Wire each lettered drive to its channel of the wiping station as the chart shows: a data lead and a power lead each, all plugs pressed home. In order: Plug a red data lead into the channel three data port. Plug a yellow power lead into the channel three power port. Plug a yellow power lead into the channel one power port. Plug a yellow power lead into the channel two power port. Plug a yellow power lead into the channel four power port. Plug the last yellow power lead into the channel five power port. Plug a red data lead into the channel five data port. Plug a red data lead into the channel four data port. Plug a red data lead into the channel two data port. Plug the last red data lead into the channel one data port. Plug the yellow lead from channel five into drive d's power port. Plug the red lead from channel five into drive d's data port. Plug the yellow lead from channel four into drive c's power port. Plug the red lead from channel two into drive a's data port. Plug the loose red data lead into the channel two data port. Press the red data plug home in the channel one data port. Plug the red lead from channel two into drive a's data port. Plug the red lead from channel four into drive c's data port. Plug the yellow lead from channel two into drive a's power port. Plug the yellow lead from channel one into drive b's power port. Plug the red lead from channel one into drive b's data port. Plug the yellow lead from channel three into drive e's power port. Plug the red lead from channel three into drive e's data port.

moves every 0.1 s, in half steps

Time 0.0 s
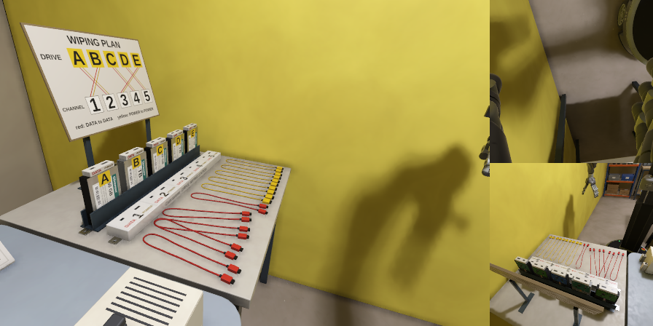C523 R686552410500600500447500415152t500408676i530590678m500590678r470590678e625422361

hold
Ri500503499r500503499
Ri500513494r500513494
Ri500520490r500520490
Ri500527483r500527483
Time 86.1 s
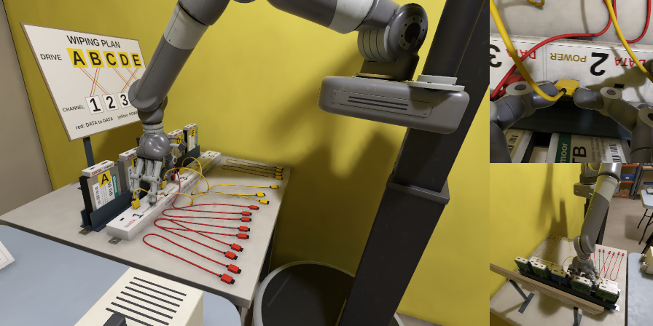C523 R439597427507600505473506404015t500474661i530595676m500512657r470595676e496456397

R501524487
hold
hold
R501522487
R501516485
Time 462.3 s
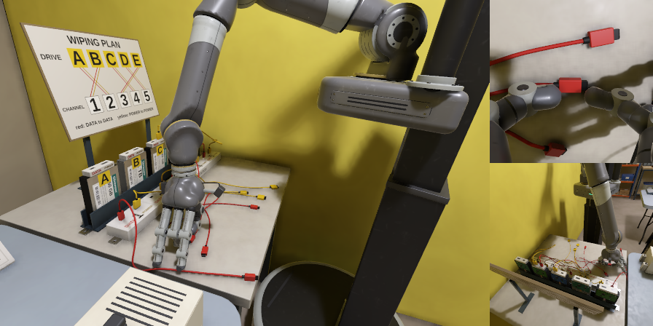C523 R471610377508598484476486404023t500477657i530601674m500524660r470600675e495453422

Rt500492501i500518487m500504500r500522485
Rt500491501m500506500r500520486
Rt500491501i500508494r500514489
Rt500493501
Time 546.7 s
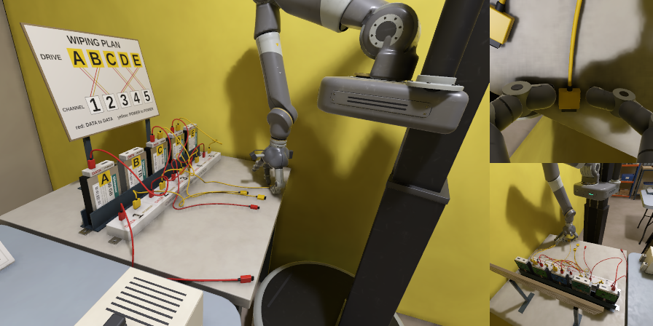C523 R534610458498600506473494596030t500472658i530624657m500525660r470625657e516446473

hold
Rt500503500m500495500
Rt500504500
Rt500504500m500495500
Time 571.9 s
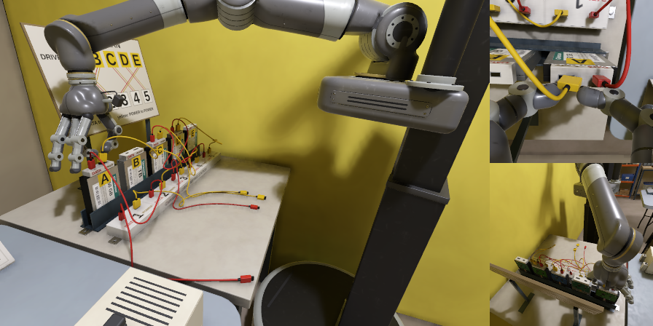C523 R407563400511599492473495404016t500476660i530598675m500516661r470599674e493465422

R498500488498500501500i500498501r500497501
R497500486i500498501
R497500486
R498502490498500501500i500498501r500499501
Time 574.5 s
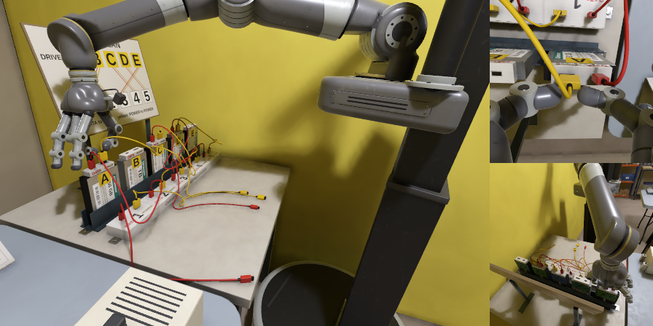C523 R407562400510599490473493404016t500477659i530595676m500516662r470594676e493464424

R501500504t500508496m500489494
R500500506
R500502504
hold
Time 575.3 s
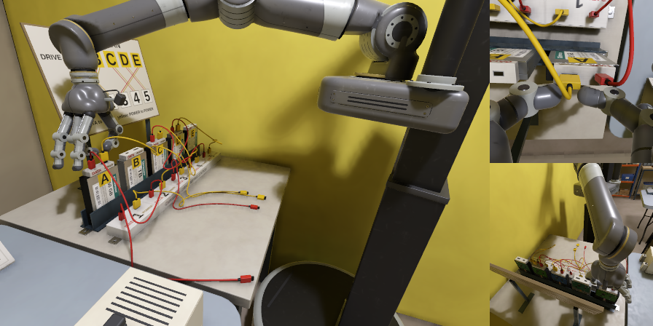C523 R407563401510599490473493404016t500478659i530595676m500516662r470594676e493464425

R499508498
R499510498
hold
hold
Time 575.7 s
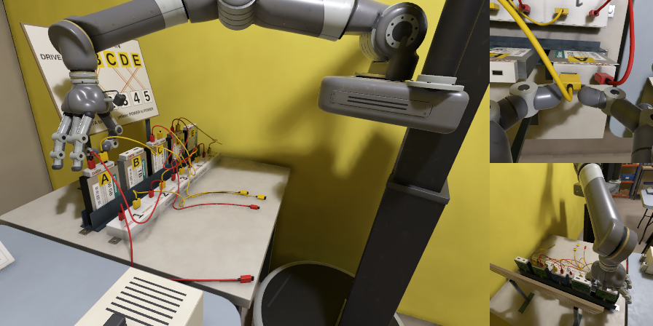C523 R407563401510599490473493404016t500478659i530595676m500517662r470594676e493465424

R506508498t500509496i500501499m500486493r500502499
R507510495t500513493i500504498m500479488r500504498
R507512495t500516491i500503499m500474484r500503499
R507514497t500517491i500501500r500501500
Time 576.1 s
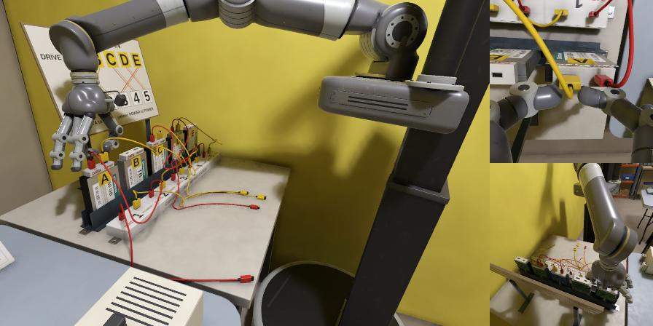C523 R407563401510599490473493404016t500478659i530598675m500517661r470598675e493464425

R506518498i500498501r500498501
R506520498497500499500i500497501
R507522497
R507524497497500499500
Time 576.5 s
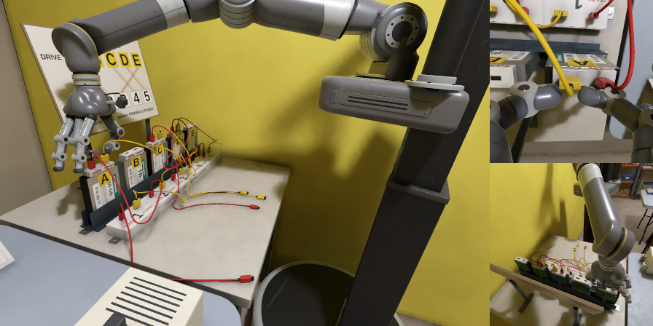C523 R408564401509599489473492404016t500478659i530595676m500517661r470596676e493464425

R506522498
R507522497
R507524497
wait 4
R506516498
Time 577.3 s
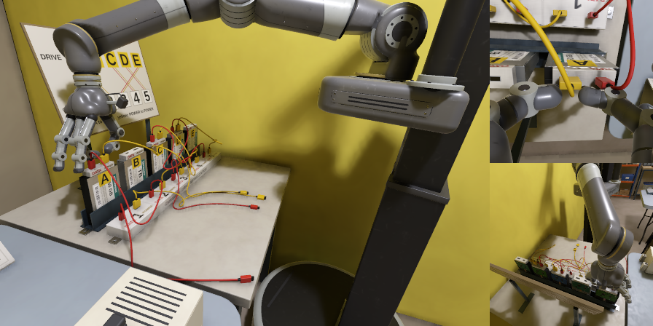C523 R408565401509599488472491404016t500478658i530595676m500517661r470596676e493464426

R502510499
R500504500
R500500500r500499500
R499498498t500512493i500508496m500480488r500507497
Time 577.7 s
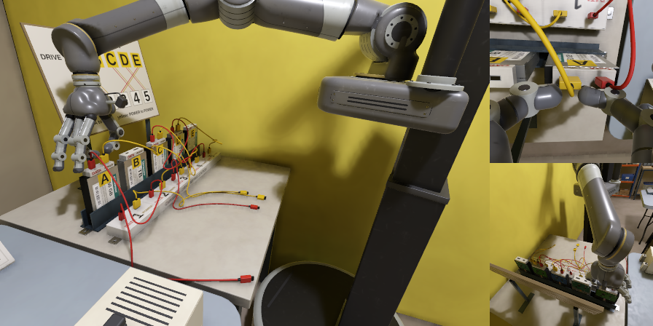C523 R408564401510599488472491404016t500478659i530595676m500517662r470595676e493464426

Rt500504497i500520489m500493495r500517491
R500500500t500499499i500522487m500503498r500525484
Rt500498499i500519487m500505498r500521485
Ri500513490m500505499r500514489
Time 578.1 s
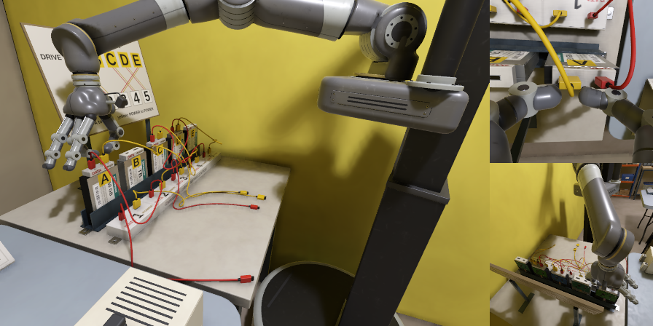C523 R408564401510599488473491404017t500478658i530615665m500518660r470615665e493464426

Rm500503500
hold
R500500500
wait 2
R500490500t500496500m500504500
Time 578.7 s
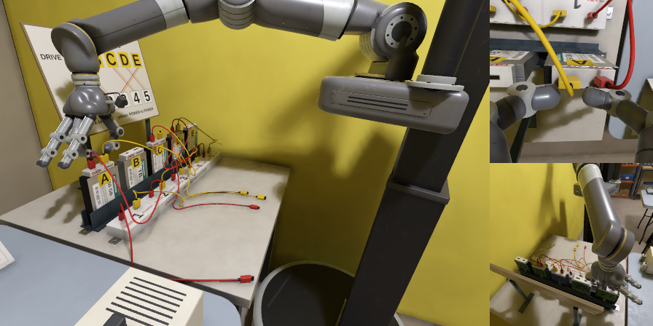C523 R407564401510599488473491404022t500476658i530624658m500521660r470625657e493464425

R500476500
R504456500501500502500
R511440500
R522432502500506500500
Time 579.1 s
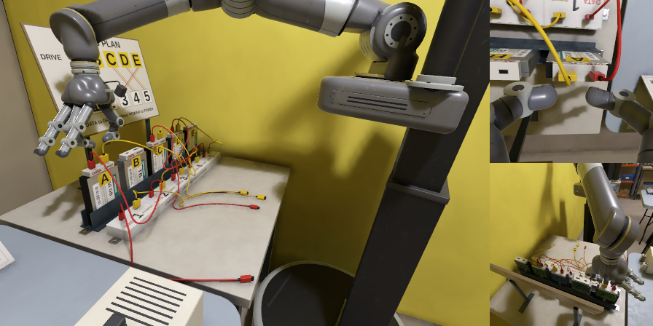C523 R408557401509599488473491404029t500473657i530624658m500525660r470625657e494456427

R536438505500514500500
R553460514500528500500
R567484523500540500500
R576498529500548500500
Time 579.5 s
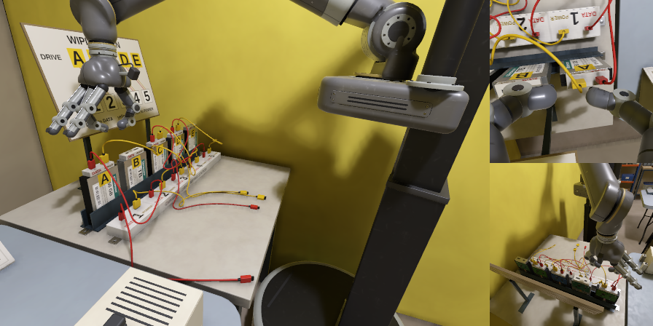C523 R417547403506599488457491410029t500473658i530624658m500525660r470625657e502437435

R583502532502554499500
R594502536502560499500
R601502540503564501500
R604504541502566499500
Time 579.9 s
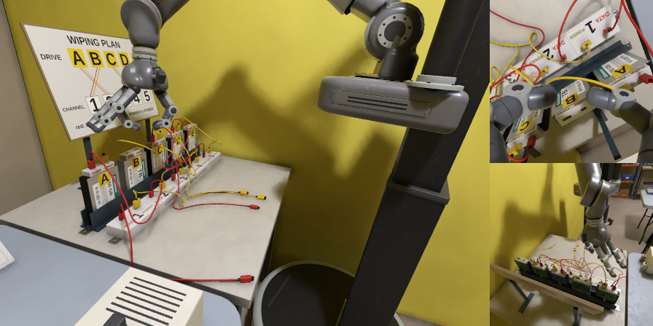C523 R439547412498599488419491442029t500473658i530624658m500525660r470625657e516417441

R604504541502568499500
R603506539502568499500
R599512539501568497500
R593518539503566497500
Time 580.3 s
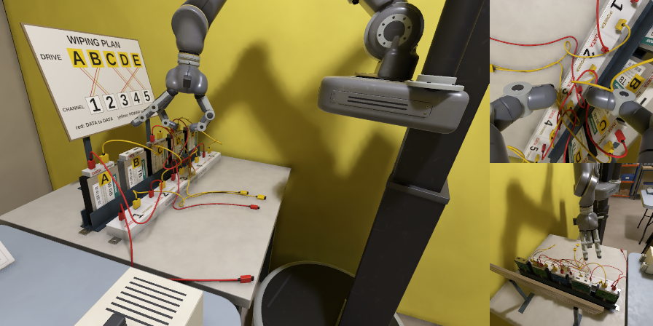C523 R462549421492599492401491491029t500473658i530624658m500525660r470625657e529403438

R585524538503566497500
R582530535503568497500
R576538535503568497500
R570542535504568499500
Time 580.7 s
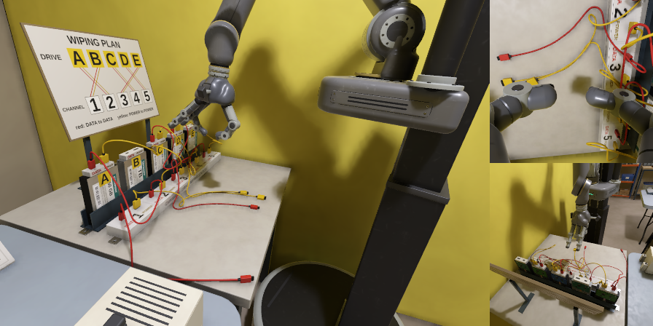C523 R480555429491600498410493543030t500473658i530624658m500525660r470625657e532399432

R567544534504566499500
R567546534503566497500
R562552534503566497500
R557558531503564497500
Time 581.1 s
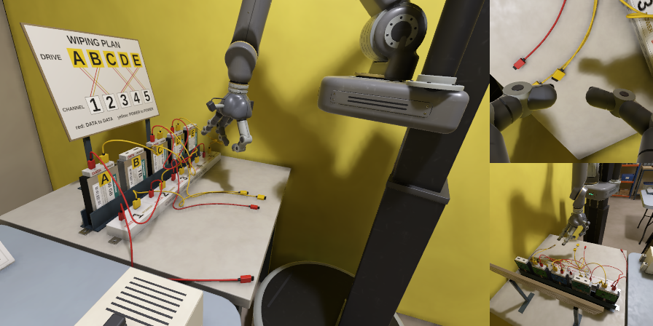C523 R495566437493600504444493582030t500473658i530624658m500525660r470625657e527403427

R546572525501556497500
R536584520501550497500
R524594517501544497500
R515594511499536498500
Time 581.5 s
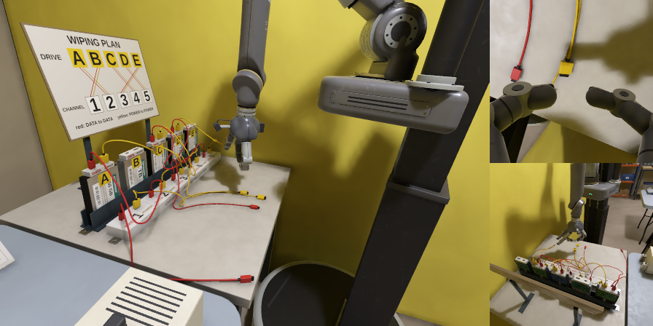C523 R503585442498600506481494598030t500473658i530624658m500525660r470625657e513417431

R509570507500526500500
R506542504500516500500
R503520501
hold
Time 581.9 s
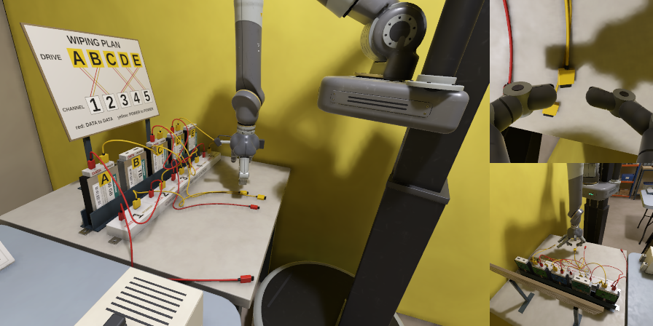C523 R505596443500600506495494600030t500473658i530624658m500525660r470625657e507428435

hold
hold
R502506499500502500500
R500518500500506500500
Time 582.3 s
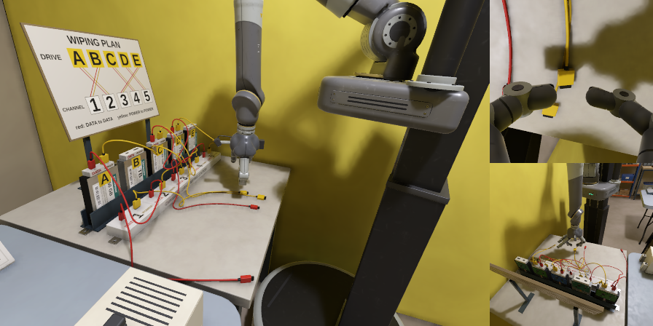C523 R505596443500600506495494600030t500473658i530624658m500525660r470625657e507429435

R500534500500508500500
R502546499500510500500
R502548499500512500500
R502544499501510502500
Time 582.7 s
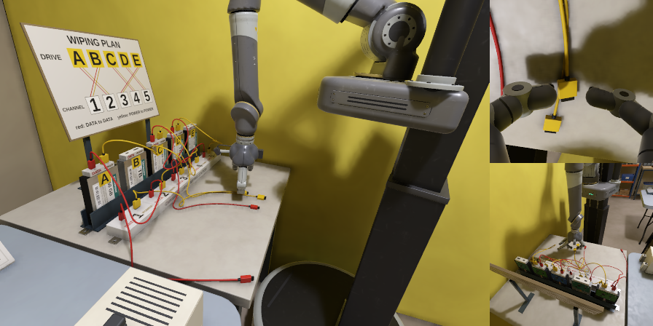C523 R505604443500600506502494600030t500473658i530624658m500525660r470625657e502438437

R502530499
R502516499
R500506500500500500500
hold
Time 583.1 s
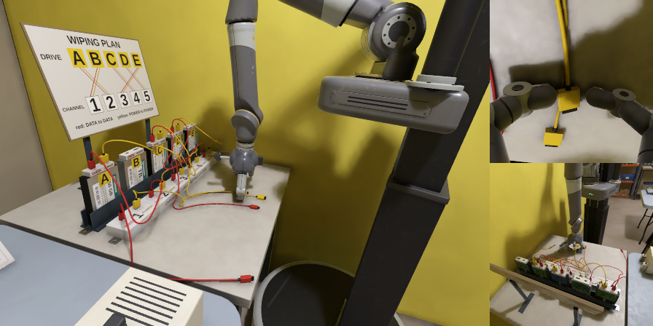C523 R505610443500600506505494600030t500473658i530624658m500525660r470625657e501442438

hold
hold
R497498499496500500500
R494496500494500500500t500506500m500496500
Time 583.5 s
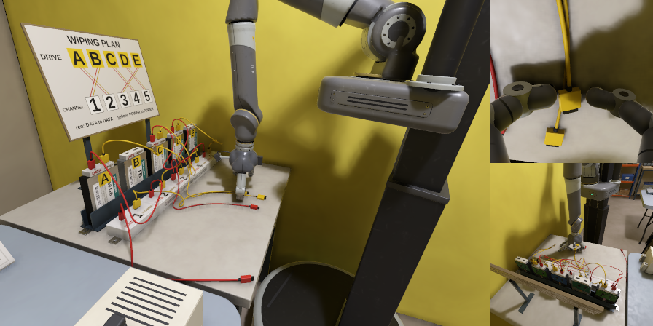C523 R505610443500600505505495600030t500473658i530624658m500525660r470625657e501442440

Rt500507500m500495500
R500498500498500501500m500495500
Rm500495500
Rt500502500m500495500
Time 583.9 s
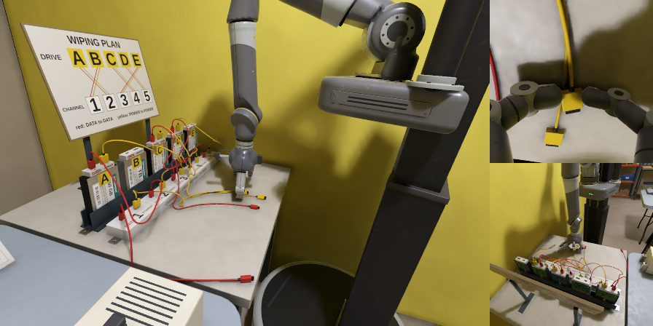C523 R505610443500600503505497600018t500479658i530624658m500520660r470625657e502442442

Rt500499500i500501499m500497499
R500498500t500500498i500499501m500496497r500497503
R500490500t500503498i500498502m500494497r500496504
R500476500i500497502
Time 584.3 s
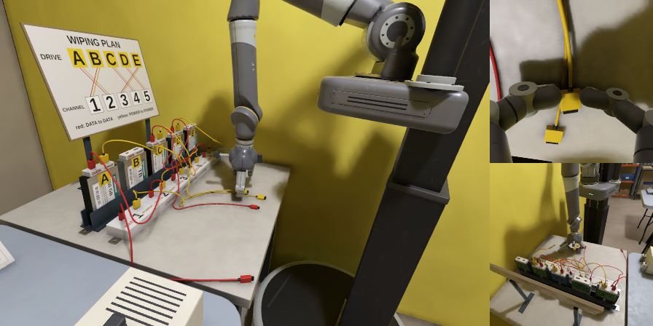C523 R505608443500600503505497600018t500478657i530622659m500519660r470622660e502441442

R498456501i500496503m500494498r500496503
R498444501t500504498m500493497
R501452502t500505498i500493505m500492497r500496503
R501468502i500492506m500491496r500494505
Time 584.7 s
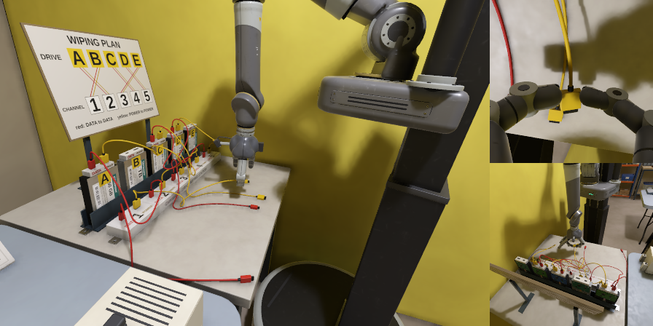C523 R505598443499600503505497600017t500478658i530618663m500519660r470618662e507430440

R498484501t500506497i500492505r500493505
R500496500t500507497i500494504m500489495r500495503
hold
Rt500508496i500497502m500488494r500496502
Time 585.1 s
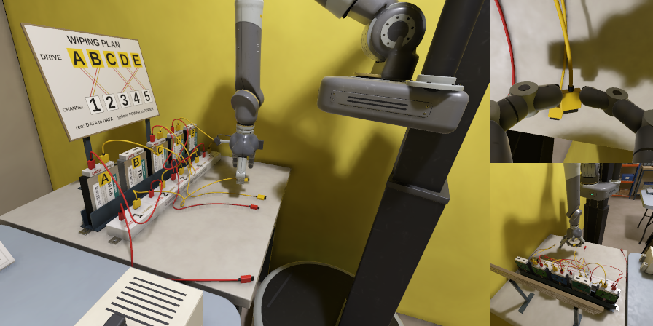C523 R504596443500600503505497600017t500478658i530609669m500519661r470611667e508428439

R501502502i500497502m500487493r500494503
R501506504500498500500t500509496i500496502m500486493r500494504
R502514510502496499500
R505530519502490499500t500510495i500496502m500484492r500496502
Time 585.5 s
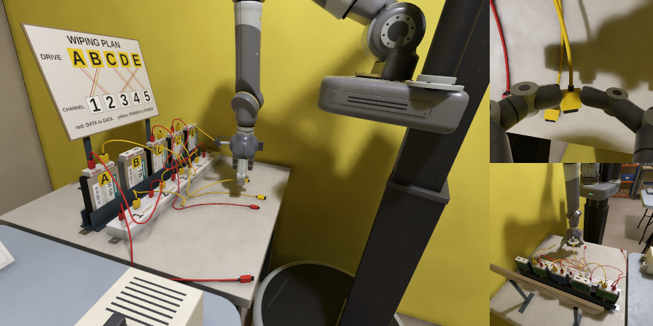C523 R505599445500600504502496600017t500479658i530604671m500519661r470605671e507430440

R506542528503486501500
R507546529504486500500t500510494i500496502m500483490r500496502
R506542526504488500500
R503530514t500511494i500496502m500481489r500497502
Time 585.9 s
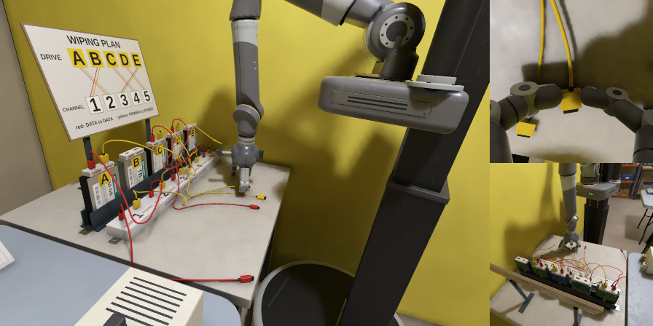C523 R506607450500600506493494600017t500479658i530601673m500519661r470601673e503440444

R502518506500498500500t500509495m500485492
R501508502t500503499i500501500m500495498r500500499
Rt500499500i500502499m500501501r500501499
Rt500498500m500503501
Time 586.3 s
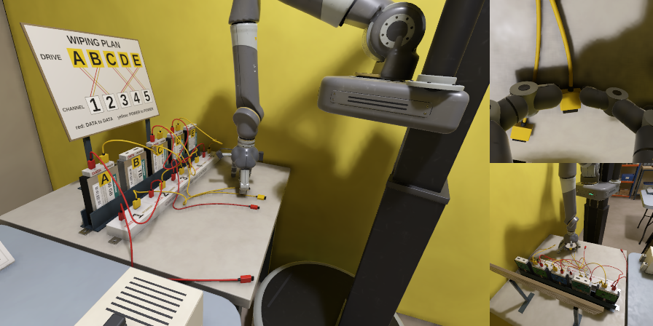C523 R506610451499600507492493599018t500478658i530601673m500519660r470601673e503442444

Rt500496500m500504501
Rt500496500m500504500
Rm500503500
Rt500499500
hold
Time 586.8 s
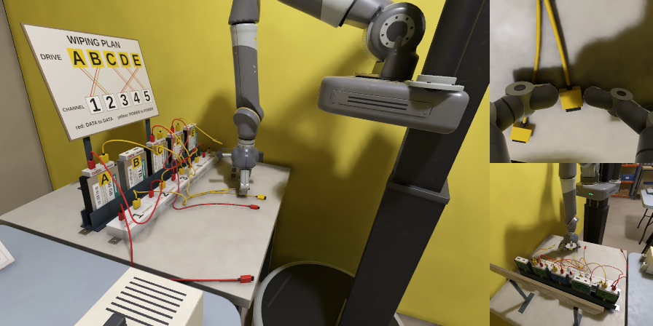C523 R506610451499600507492493599026t500474658i530601673m500523661r470601673e502442444

R503502501
R504502500t500505500i500523484m500495499r500524484
Rt500506500m500494499
Rm500494499
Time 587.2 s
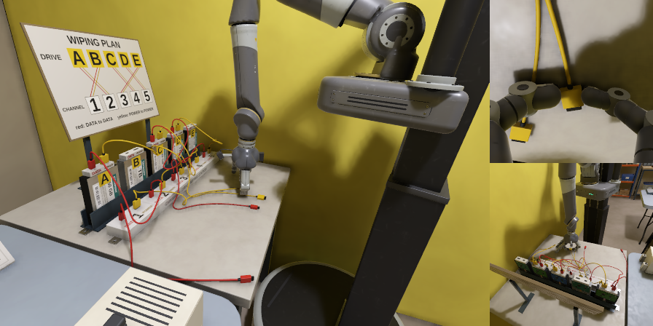C523 R507610451499600506492494599019t500478658i530621660m500520661r470622659e502442445

Rt500500499m500499499
R500500500500500500500t500502498i500499501m500495497r500499501
Ri500497503r500495504
R500498500i500496503m500495498r500494505
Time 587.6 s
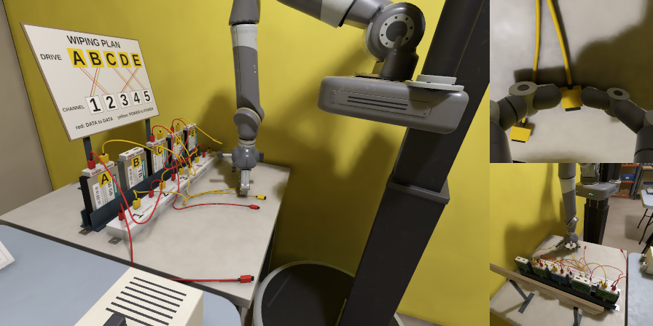C523 R507610451499600506492494599018t500478658i530622659m500519660r470621660e503442445

R500488500i500495504r500495504
R500474500i500495504r500496503
R500456500t500503499m500495499r500496503
R500442500t500504498i500496503m500494498r500496503
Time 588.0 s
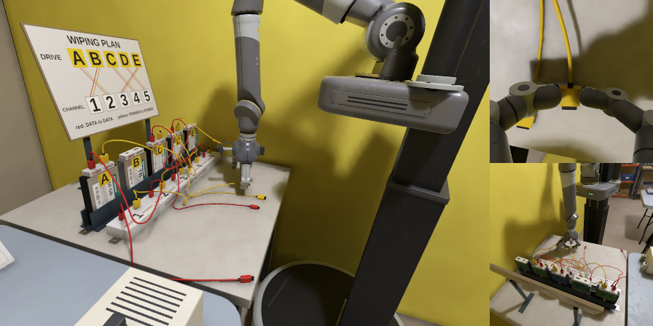C523 R507603451499600506492494599017t500478658i530617663m500518660r470616664e505436444

R502450499t500505498i500496503r500496503
R502468499t500506498i500495504m500492497r500496503
R500486500t500506497i500495503m500491496r500496503
R500496500t500507497i500496503m500490495r500496503
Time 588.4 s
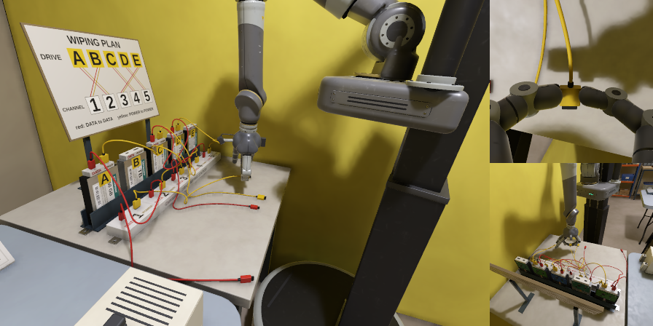C523 R507596451499600506492494599016t500478658i530611668m500518660r470612667e508429442

Ri500497502m500489494r500496502
Rt500508496i500497502m500488494r500497502
R500498500500498500500i500496502m500487494r500497502
R497488497500490500500t500509495i500496502m500486493r500497502
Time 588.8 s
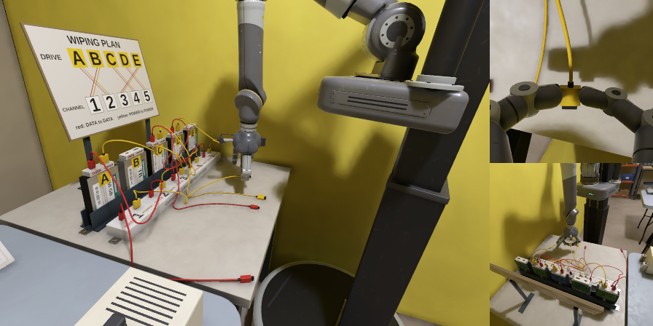C523 R507596451499600506490494599016t500479658i530607670m500518661r470608670e508428442

R491476493500478500500
R484456487500460500500t500510495i500497502m500485492r500497502
R479438480500444500500i500497502m500484492r500496502
R476426477502436499500t500511494i500496502m500484491
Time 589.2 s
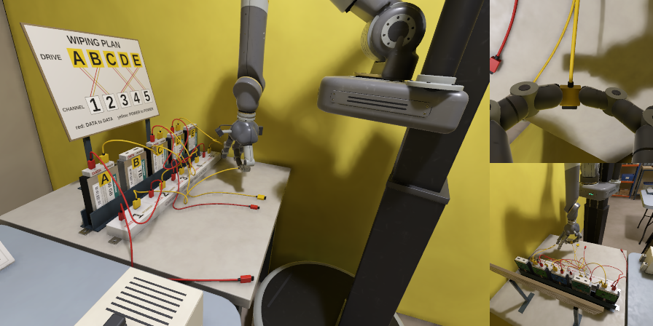C523 R503587448497600506463493593016t500479658i530604672m500518661r470604672e513419437

R475424475502432499500
R471428475500430500500t500512494i500496502m500482490r500496502
R469434476498430501500
R465444475498432501500t500513493i500496502m500481489r500495502
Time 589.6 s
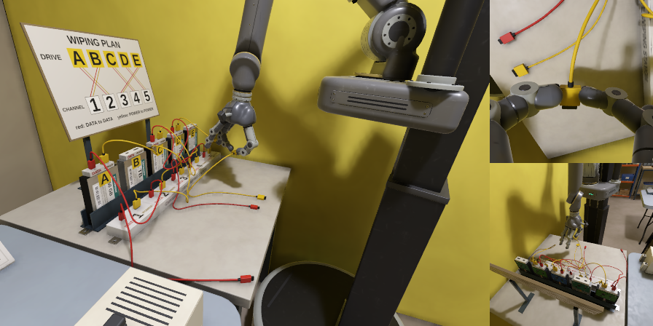C523 R496569441493600504416492554016t500479659i530599674m500518661r470599674e525406432

R460452475496432501500
R455456472494432502500i500497502m500480489r500497501
R456458474494432502500e536490559
R455460472494430500500e530498561
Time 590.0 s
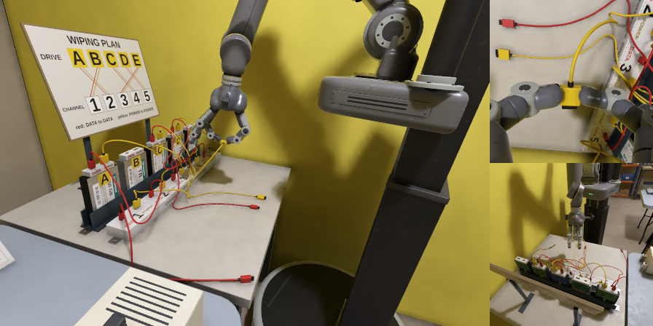C523 R488560436492600498401492510016t500479659i530596676m500518661r470596675e533401440

R453460473494430500500e523506560
R449462475493432498500
R446466476492432497500
R433474481490432495500i500499500r500499501
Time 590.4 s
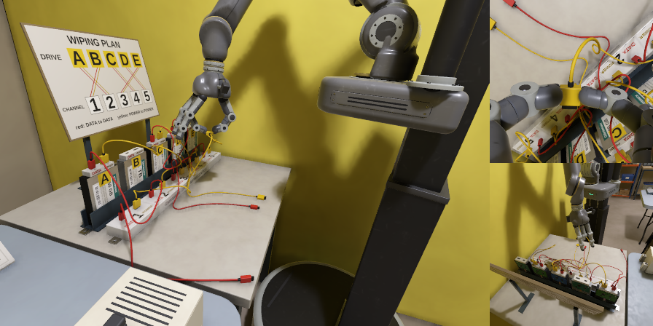C523 R475551429497599489413492451016t500479659i530596676m500518661r470596675e536403452

R418482487489432494500
R408492495489434489500
R403498499491438488500
R408500500493442488500
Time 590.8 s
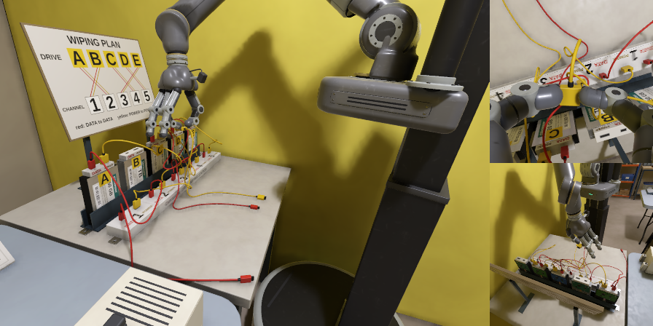C523 R454549429512598484446493416016t500479659i530595676m500518661r470595676e524419461

R414500499496444489500
R418502498498448490500
R423508500500454489500
R429512500500456489500
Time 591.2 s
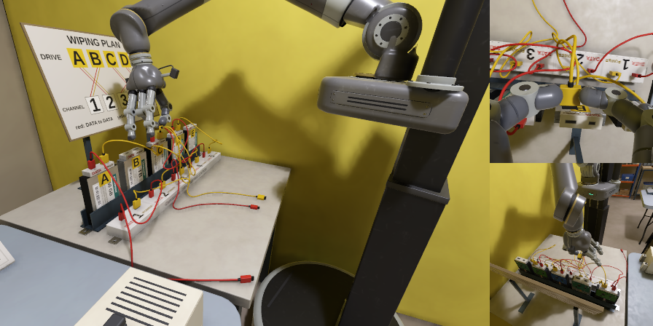C523 R437550429527596489482494402016t500479659i530595676m500518661r470595676e508438453

R444530498502466493500
R463554497504478494500
R480570499505488496500
R489574500504494499500
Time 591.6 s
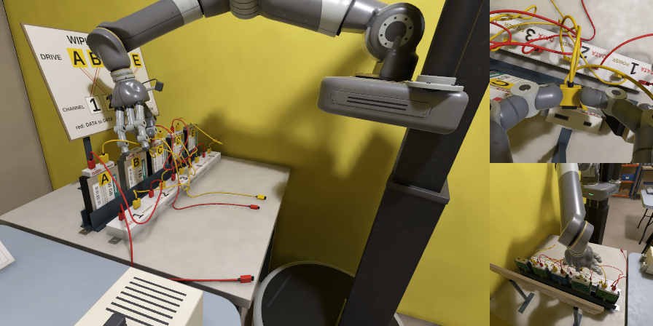C523 R430560428533594495497496400016t500479659i530595676m500518661r470595676e498456443

R493560503
R489540504500500504500
R485516506498498507500
R485494506495498510500
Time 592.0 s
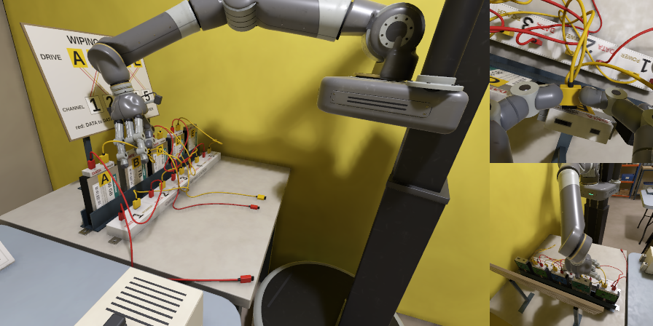C523 R427569429531595495499495400016t500479659i530595676m500518661r470595676e496464441

R483482507492496514500
R481480507491496516500
R481484507491496516500
R480484504491496514500
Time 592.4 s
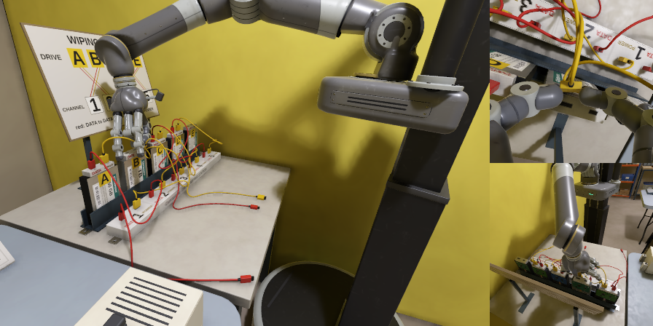C523 R423566430520597490503489401016t500479659i530595676m500518661r470595676e498458447

R484482502490498513500
R487480501494498511500
R491474504497504508500
R495468504501514504500
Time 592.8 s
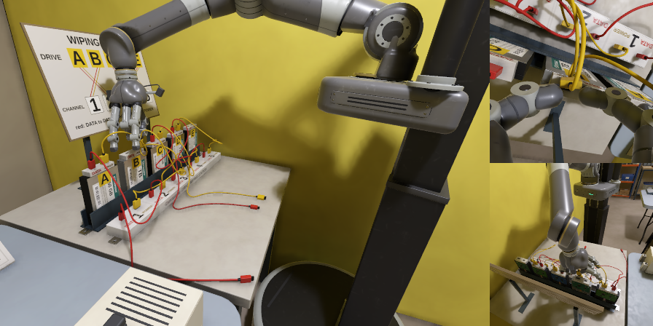C523 R420561431513598486501485401016t500479659i530595676m500518661r470595676e501454451

R491470505507528502500t500513493m500479488e508478503
R487482505515542501500
R486498503519538499500
R489510498516524498500
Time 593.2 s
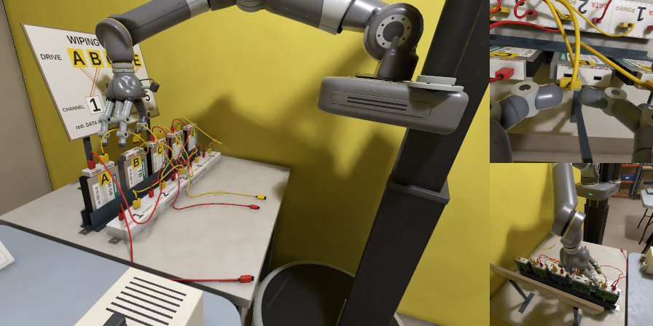C523 R418558431510599494476496403016t500479659i530595676m500517661r470595676e501450449

R495512498512514498500
hold
hold
hold
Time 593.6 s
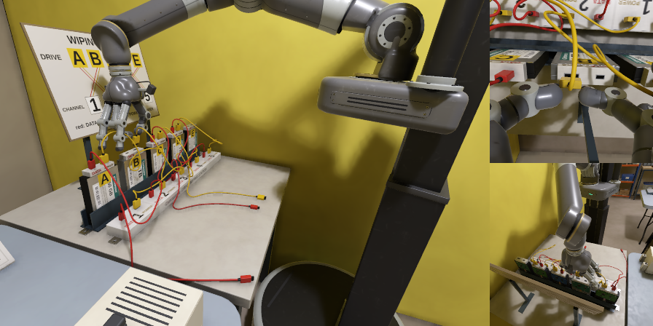C523 R417559431511599497471500404016t500479659i530595676m500517661r470595676e500451446

R498500501499498498500
R498506501499498487500
R497510499500498478500
R496512495501496480500
